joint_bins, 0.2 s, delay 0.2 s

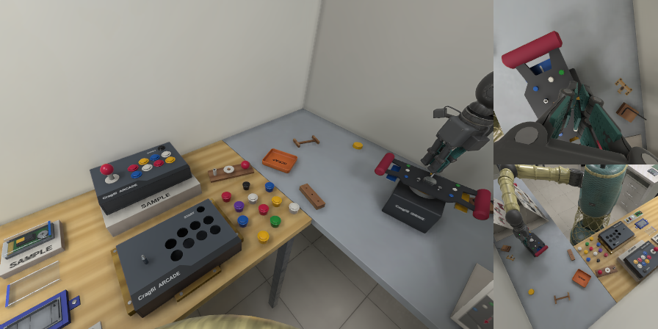R joints 114 56 73 101 102 83 -163, 766 -315 170, 11 6 -99, 45 -89 0, 7. Torso joints 518. Base. Camera 130 28 575, 71 26 -65, 34 -94 0

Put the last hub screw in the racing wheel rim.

127 128 127 128 127 127 128 0 128 128 128 128
